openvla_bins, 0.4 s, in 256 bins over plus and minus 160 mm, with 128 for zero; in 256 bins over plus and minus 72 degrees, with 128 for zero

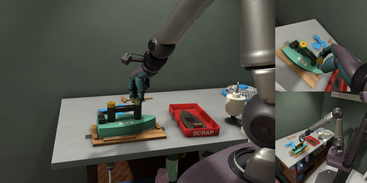R 0 31 838, -2 95 32, -47 -29 84, 17, tips 16 31 124, 23 62 125, 5 63 126, -10 43 55, -22 42 51. Base. Camera 426, 1 -95 -32

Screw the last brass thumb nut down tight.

128 128 128 128 161 139 5 128 128 128 128 128 128 128 128 128 128 128 128 128 128 128 128 128 128
